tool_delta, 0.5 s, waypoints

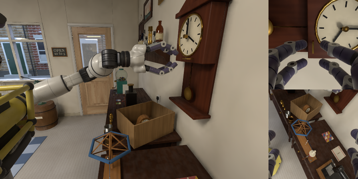R -314 4 218, 47 61 64, 88 -32 -35, 202, tips 29 -117 235, 29 116 235, -29 116 235, -29 -116 235. L 206 33 710, 99 0 16, 0 -100 0, 34, tips 30 30 234, 29 -29 235, -29 -30 235, -29 30 234. Camera 1479, 0 29 96, 100 1 0

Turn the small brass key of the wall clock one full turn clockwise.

R500500500500500500500i500500500m500500500 L501501521500498500499t500500500i500500501m500500500r500499501
